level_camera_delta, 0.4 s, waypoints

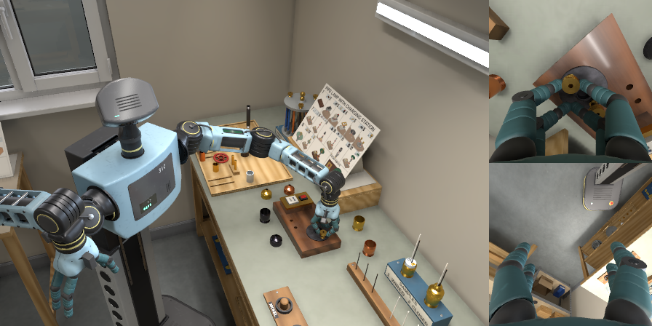R -343 751 564, 0 100 0, 51 0 86, 112, tips 19 -66 131, 19 66 131, -19 66 131, -19 -66 131. L 300 1104 1083, 0 100 0, -93 0 36, 19, tips 19 18 131, 19 -17 131, -19 -5 127, -19 7 127. Base. Camera 1175, 0 59 80, 100 0 0

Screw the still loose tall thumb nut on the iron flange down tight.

R500500500 L497499501500477500504t500503500i500496500m500497501r500503501 B500500500
